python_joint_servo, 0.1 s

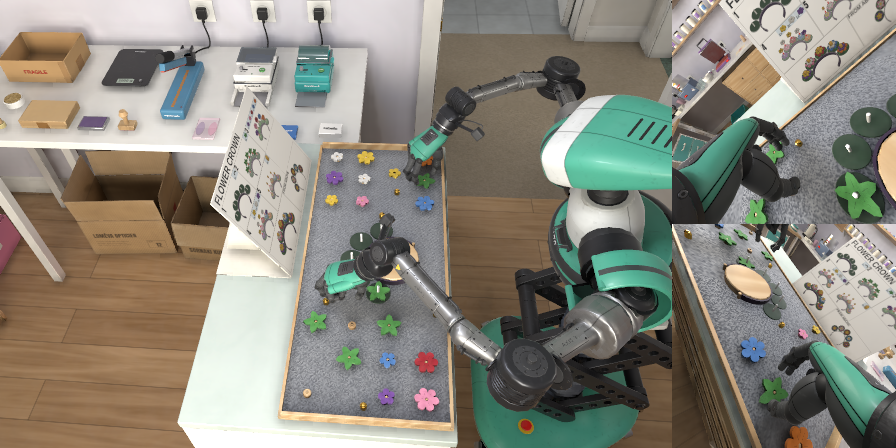R joints -32 85 52 131 91 -61 3, 435 -267 49, 0 1 -100, 82 57 1, 46, tips 15 16 125, 24 77 126, 6 77 125, -10 40 66, -21 39 60. L joints 115 46 -96 97 72 -67 51, 617 148 78, -1 0 -100, -100 10 1, 49, tips 15 -15 124, 24 -79 125, 6 -79 125, -10 -40 66, -22 -40 59. Torso joints 177. Base. Camera 515 883 1190, 10 -64 -76, -99 -9 -5
right.servo_j([-0.563, 1.480, 0.916, 2.289, 1.581, -1.065, 0.059])
right.gripper.move(0.046)
right.move_thumb(0.015, 0.016, 0.125)
right.move_index(0.024, 0.077, 0.126)
right.move_middle(0.006, 0.077, 0.125)
right.move_ring(-0.010, 0.040, 0.066)
right.move_little(-0.021, 0.039, 0.060)
left.servo_j([2.015, 0.801, -1.680, 1.700, 1.265, -1.175, 0.887])
left.gripper.move(0.049)
left.move_thumb(0.015, -0.015, 0.124)
left.move_index(0.024, -0.079, 0.125)
left.move_middle(0.006, -0.079, 0.125)
left.move_ring(-0.010, -0.040, 0.066)
left.move_little(-0.022, -0.040, 0.059)
torso.move(0.177)
base.move(0.000, 0.000, 0.000)

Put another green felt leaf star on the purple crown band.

right.servo_j([-0.563, 1.480, 0.916, 2.289, 1.581, -1.065, 0.058])
right.move_thumb(0.015, 0.016, 0.124)
right.move_index(0.023, 0.077, 0.126)
right.move_middle(0.006, 0.078, 0.125)
left.servo_j([1.997, 0.757, -1.689, 1.547, 1.250, -1.159, 0.878])
left.move_little(-0.021, -0.039, 0.060)
